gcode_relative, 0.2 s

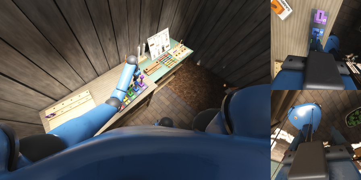R 150 -205 926, 1 0 -100, 0 -100 0, 94. L 581 -84 1052, 11 -14 -99, -80 -60 0, 4. Base. Camera 94 -10 1718, 47 -7 -88, -14 -99 0

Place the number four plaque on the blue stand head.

T2 G91 G1 X-0.5 Y-3.6 Z-8.5 A0.0 B0.0 C0.0 S0.2
